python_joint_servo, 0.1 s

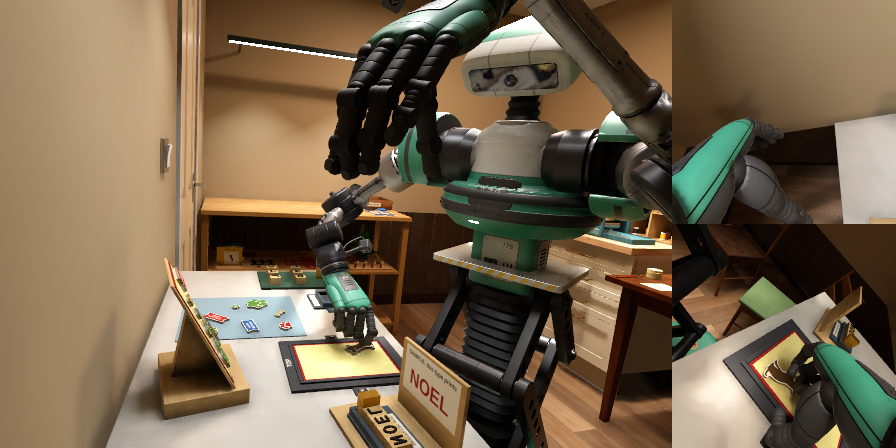R joints 7 56 -30 122 74 -62 -44, 322 -147 15, 0 -1 -100, 16 99 -1, 26, tips 16 19 106, 16 76 108, 6 44 74, -10 40 65, -21 39 60. L joints 85 23 -45 73 45 -96 31, 632 150 379, 0 -1 -100, -100 0 0, 96, tips 15 12 123, 21 -106 124, 4 -106 125, -13 -107 122, -28 -104 102. Torso joints 329. Base. Camera 897 356 382, -70 -70 -17, -71 70 8
right.servo_j([0.128, 0.978, -0.521, 2.128, 1.290, -1.091, -0.775])
right.gripper.move(0.026)
right.move_thumb(0.016, 0.019, 0.106)
right.move_index(0.016, 0.076, 0.108)
right.move_middle(0.006, 0.044, 0.074)
right.move_ring(-0.010, 0.040, 0.065)
right.move_little(-0.021, 0.039, 0.060)
left.servo_j([1.485, 0.397, -0.778, 1.266, 0.778, -1.677, 0.535])
left.gripper.move(0.096)
left.move_thumb(0.015, 0.012, 0.123)
left.move_index(0.021, -0.106, 0.124)
left.move_middle(0.004, -0.106, 0.125)
left.move_ring(-0.013, -0.107, 0.122)
left.move_little(-0.028, -0.104, 0.102)
torso.move(0.329)
base.move(0.000, 0.000, 0.000)

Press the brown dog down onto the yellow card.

right.servo_j([0.118, 0.978, -0.522, 2.111, 1.295, -1.080, -0.796])
right.move_thumb(0.016, 0.018, 0.106)
right.move_index(0.016, 0.075, 0.108)
right.move_middle(0.006, 0.043, 0.073)
right.move_ring(-0.010, 0.040, 0.066)
right.move_little(-0.021, 0.039, 0.059)
left.servo_j([1.485, 0.397, -0.778, 1.265, 0.778, -1.676, 0.535])
